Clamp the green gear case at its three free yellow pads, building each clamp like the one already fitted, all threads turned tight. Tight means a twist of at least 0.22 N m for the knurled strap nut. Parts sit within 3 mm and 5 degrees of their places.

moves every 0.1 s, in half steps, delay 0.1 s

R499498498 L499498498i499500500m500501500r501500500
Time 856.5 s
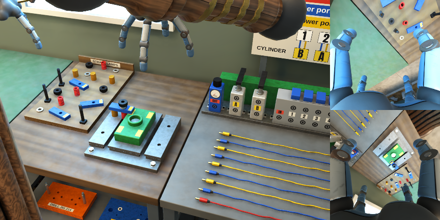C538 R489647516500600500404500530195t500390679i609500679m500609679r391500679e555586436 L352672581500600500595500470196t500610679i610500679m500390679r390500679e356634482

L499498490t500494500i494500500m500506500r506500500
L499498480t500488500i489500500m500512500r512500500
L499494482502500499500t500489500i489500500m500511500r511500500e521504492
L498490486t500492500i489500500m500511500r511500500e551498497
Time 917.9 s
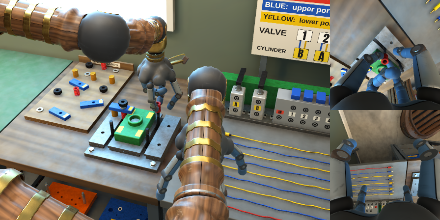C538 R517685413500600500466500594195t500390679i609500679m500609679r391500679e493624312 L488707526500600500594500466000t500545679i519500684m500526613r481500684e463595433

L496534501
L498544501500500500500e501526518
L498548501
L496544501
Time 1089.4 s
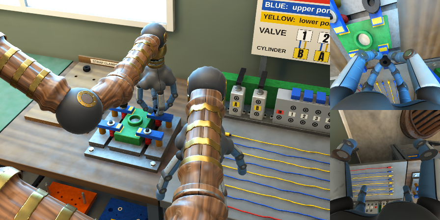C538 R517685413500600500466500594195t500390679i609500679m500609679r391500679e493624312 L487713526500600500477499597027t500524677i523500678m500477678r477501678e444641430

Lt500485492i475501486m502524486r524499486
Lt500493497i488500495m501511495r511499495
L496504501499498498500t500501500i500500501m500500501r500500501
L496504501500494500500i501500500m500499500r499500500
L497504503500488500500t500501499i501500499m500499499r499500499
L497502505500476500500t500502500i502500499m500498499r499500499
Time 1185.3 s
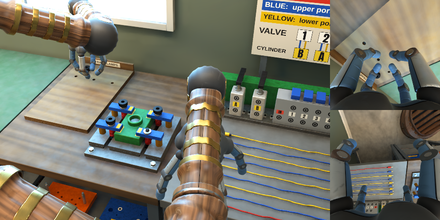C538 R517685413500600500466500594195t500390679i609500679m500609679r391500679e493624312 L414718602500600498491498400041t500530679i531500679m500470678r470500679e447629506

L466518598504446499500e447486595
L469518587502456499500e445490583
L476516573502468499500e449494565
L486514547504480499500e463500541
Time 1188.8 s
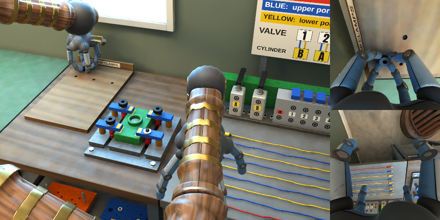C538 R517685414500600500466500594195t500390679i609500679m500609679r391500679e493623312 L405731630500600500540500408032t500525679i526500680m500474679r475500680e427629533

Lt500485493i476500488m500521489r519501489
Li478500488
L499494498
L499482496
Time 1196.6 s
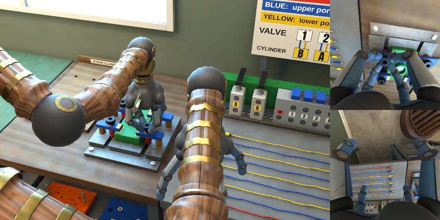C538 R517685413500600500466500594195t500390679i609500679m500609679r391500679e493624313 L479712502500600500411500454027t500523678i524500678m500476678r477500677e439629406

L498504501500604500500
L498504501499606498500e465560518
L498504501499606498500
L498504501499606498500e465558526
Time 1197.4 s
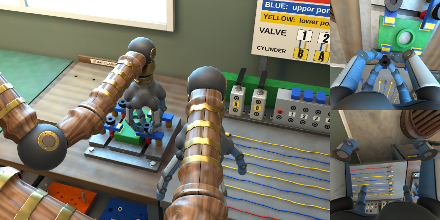C538 R517685413500600500466500594195t500390679i609500679m500609679r391500679e493624313 L479712502500600501455499589027t500523678i524500678m500476678r477500677e423655414

hold
hold
Lt501483491i474500485m502525486r523501487
L498504501t500492496i488500494m501512494r511500495
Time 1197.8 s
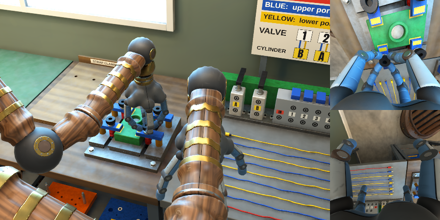C538 R517685413500600500466500594195t500390679i609500679m500609679r391500679e493624312 L479712502500600501477499597027t500523678i524500678m500476678r477500677e420659417

L498504501498498501500t500501500i500500501m500500501r500501500
L498504501498496501500t500501500i501500500m500499500r499500500
L496504499499488498500t500501500i501500500m500498500r499500500e509490494
L496502499499474498500t500501499i501500499m500498499r498500499
L496498499500444500500t500503499i503500499m500496499r497500499
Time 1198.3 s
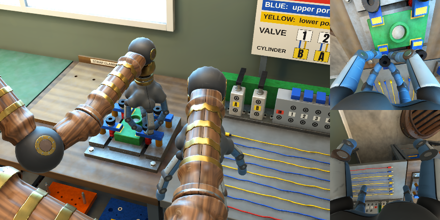C538 R517685413500600500466500594195t500390679i609500679m500609679r391500679e493624312 L479713502500600500472500596032t500525679i526500679m500474678r475500678e421658416

L496498501500412500500t500504500i504499500m500497500r496500500e538448473
L498498501500398500500t500502500i503500500m500499500r498500500
L498498501500396500500t500502500i502500500m500499500e543438476
L498498501501396502500t500501500m500499501r499500501
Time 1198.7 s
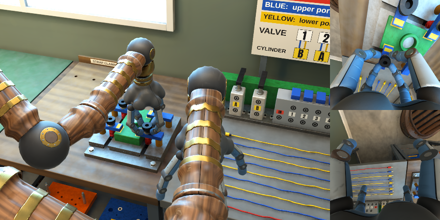C538 R517685413500600500466500594195t500390679i609500679m500609679r391500679e493624312 L479713501501600500424501565038t500529678i529500679m500471678r471500678e427648411

L498498501501396502500i501500500r498500501e540438485
L497498503500396500500t500501501m500499501
L497498503500394500500e535442493
L496500501500394500500
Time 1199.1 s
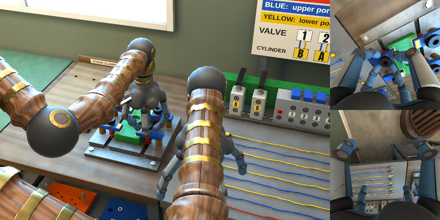C538 R517685413500600500466500594195t500390679i609500679m500609679r391500679e493623313 L479713501501600500400501491041t500530678i530500679m500470679r470500678e436635407

L498498501500396500500e532444498
L498498501501398502500
L498498501501400502500m500499500e530448502
L498500501500402500500
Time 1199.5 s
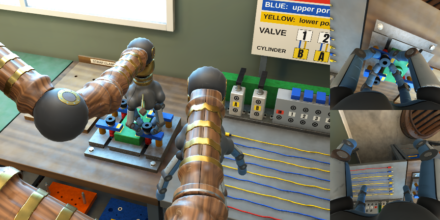C538 R517685413500600500466500594195t500390679i609500679m500609679r391500679e493624312 L479713502500600500437500422041t500531679i530500679m500470679r470500678e442623406

L498498501500400500500
L496498501500400500500e523454510
L496498501500400500500
L496498501500400500500
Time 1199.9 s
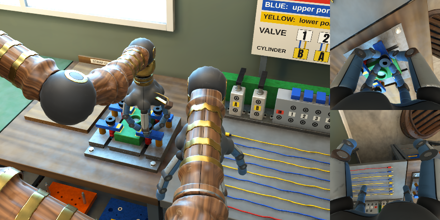C538 R517685413500600500466500594195t500390679i609500679m500609679r391500679e493624312 L479713501500600500508500400042t500531679i530500679m500469679r470500678e447612407

L498500501500402500500e520462513
L498498501500402500500
L498498501500400500500e518462514
L499498502500400500500
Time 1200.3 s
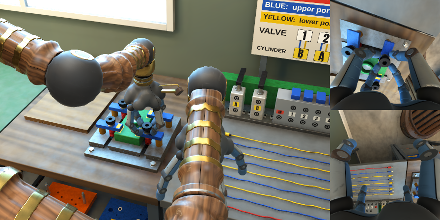C538 R517685413500600500466500594195t500390679i609500679m500609679r391500679e493624312 L479713501500600500574500433042t500531679i530500679m500469679r470500678e452603409

L498498501500400500500e517462516
L496498501500402500500
L496498501500404500500
L498500501500404500500e513472517
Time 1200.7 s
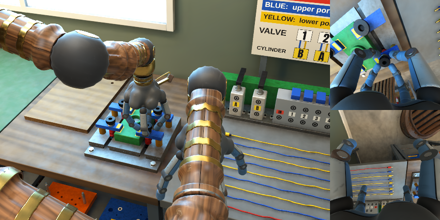C538 R517685413500600500466500594195t500390679i609500679m500609679r391500679e493624312 L479713501500600500600500502042t500531679i530500679m500469679r470500678e455595412

L498500501500406500500
L498498501500406500500
L496498501500406500500e511474518
L498498501500408500500
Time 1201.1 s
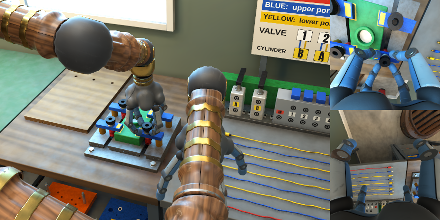C538 R517685413500600500466500594195t500390679i609500679m500609679r391500679e493624312 L479713501501600500573500568042t500531679i530500679m500469679r470500678e457589415

L496500501500436500500
hold
hold
L498498501
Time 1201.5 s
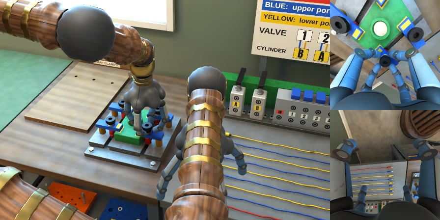C538 R517685413500600500466500594195t500390679i609500679m500609679r391500679e493624312 L479713501501600500535499594042t500531679i530500679m500469679r470500678e458585417

Lt500498500i499500500m500501500r501500500
Lt500495500i496500500m500505500r504500500
Lt500495500
L497500503500502500500t500495500i495500500m500505500r504500500
L497500503500506500500t500494500i495500500m500505500r504500500
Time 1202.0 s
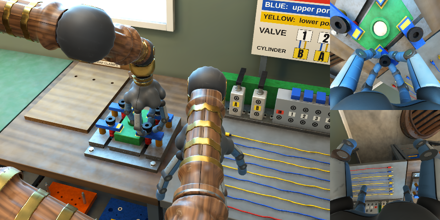C538 R517685413500600500466500594195t500390679i609500679m500609679r391500679e493624312 L479713501501600500536499593035t500527679i528500679m500472679r473500678e458585416

L496500501498518501500t500500499i495500500m500505500r504500500
L498502501500532500500t500501499i500501500m500500499r505500500
L498502501500556500500t500491496i491500495m500509495r508500496e497518497
L498500501500582500500t500483492i481501489m500519489r518500489
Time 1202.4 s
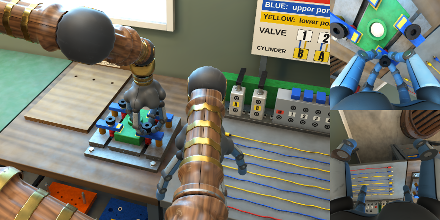C538 R517685413500600500466500594195t500390679i609500679m500609679r391500679e493624312 L479713502500600500548500588031t500526679i525500680m500475679r475500679e458586416

L496500501500596500500t500477488i470501482m501529483r527500482
L496498501500598500500t500479489e491532490
L496498501499598498500i472502483r526500484
L496498501499598498500e492530492
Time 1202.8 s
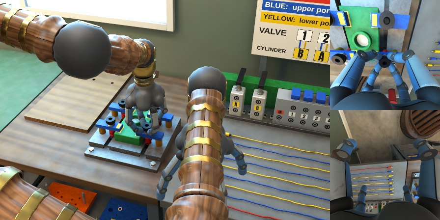C538 R517685413500600500466500594195t500390679i609500679m500609679r391500679e493624312 L479714501500600500592500538027t500522678i524499678m500476678r477500678e456592413

L496498501500600500500
L496498501500600500500
L497498503500598500500e488536493
L497498503500598500500
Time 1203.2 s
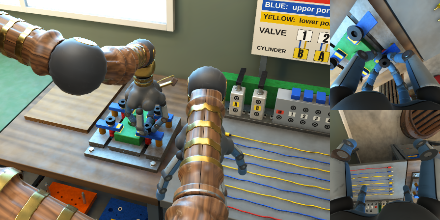C538 R517685413500600500466500594195t500390679i609500679m500609679r391500679e493624312 L479714501500600500593500464027t500522679i524499678m500476678r477500678e453600410

L496498501500598500500
L496498501500598500500e486540495
L497498503500598500500
L499498502500598500500
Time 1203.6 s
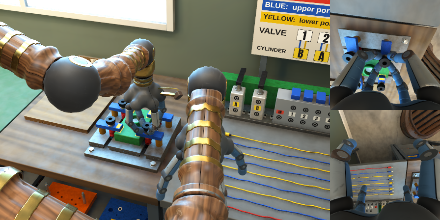C538 R517685413500600500466500594195t500390679i609500679m500609679r391500679e493624312 L479714501500600500545500410027t500522679i524499678m500476678r477500678e450608407

L498498501500600500500e483542498
L496498501500600500500
L498498501500598500500
L499498502500600500500e478550502
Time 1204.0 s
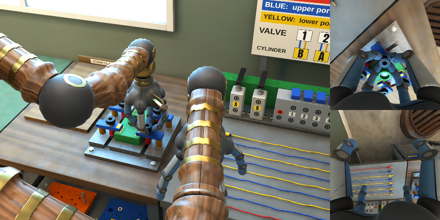C538 R517685413500600500466500594195t500390679i609500679m500609679r391500679e493624312 L479714501500600500471500404027t500522679i524499678m500476678r477500678e445617406

L497498503499602498500
L497498503499604498500e474552505
L498496501500604500500
L498498501500602500500e472554510
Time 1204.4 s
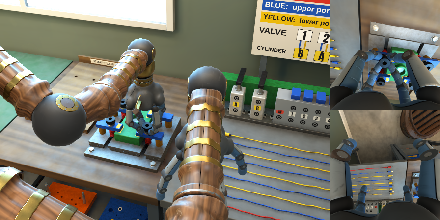C538 R517685413500600500466500594195t500390679i609500679m500609679r391500679e493624312 L479714502500600500412500452027t500522679i524499678m500476678r477500678e439629406

L498498501499602498500
L498496501499604498500i472503483m502528484e469554516
L498496501499604498500
L498496501499604498500e467556525
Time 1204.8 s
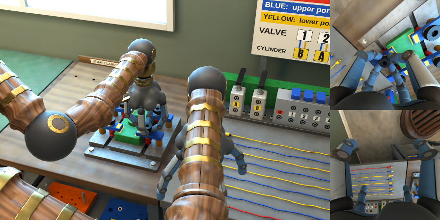C538 R517685413500600500466500594195t500390679i609500679m500609679r391500679e493624312 L479714501500600500404500528027t500522679i524499678m500476678r477500678e432641408

L496496501499604498500
L498496501499602498500e467554532
L498496501500596500500
L496496501500560500500
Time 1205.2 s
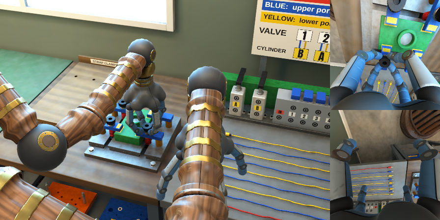C538 R517685413500600500466500594195t500390679i609500679m500609679r391500679e493624312 L479714502500600500452500588027t500523679i524500678m500476678r477500678e423654414

L496496501498520499500
Le511492501
hold
hold
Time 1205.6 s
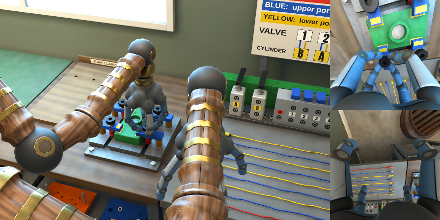C538 R517685413500600500466500594195t500390679i609500679m500609679r391500679e493624312 L479714502500600500477500597027t500523679i524500678m500476678r477500678e420659416

Lt500485492i478502488m501521489r520500489
Lt500495498i492501497m500508497r507500497
L498496501500498500500t500501500i501500500m500499500r499500500
L496498501500496500500t500501500
L496498501500488500500t500501499i501500499m500499499r499500499
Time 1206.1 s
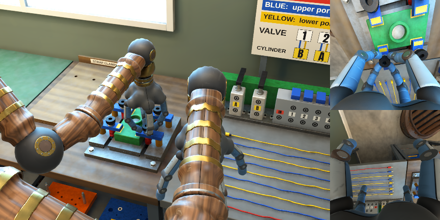C538 R517685413500600500466500594195t500390679i609500679m500609679r391500679e493624312 L479713501500600500476500597030t500524679i525500679m500475679r476499679e420658416

L496498501499474498500t500502499i502500499m500498499r498500499
L498498501499442498500t500506500i505500500m500495500r495500500e529464484
L498498501500412500500t500506500m500495500r494500501
L498500501500398500500t500503500i502500500m500497500e545438476
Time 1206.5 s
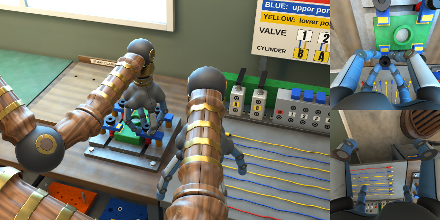C538 R517685413500600500466500594195t500390679i609500679m500609679r391500679e493624312 L479713501501600500454500589036t500528679i528500678m500472678r473499678e423654414

L496500501500396500500m500499500r499501500
L498498501500396500500e543438484
L496498501501396502500
L498498501500396500500e539440492
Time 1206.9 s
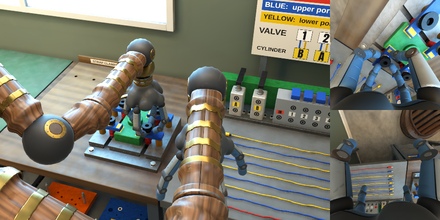C538 R517685413500600500466500594195t500390679i609500679m500609679r391500679e493624312 L479714501501600500405501530042t500531679i530500678m500469678r469500678e432641408

L499498502500396500500i501500500
L496498501500396500500
L496498501500396500500e533444500
L498498501500398500500
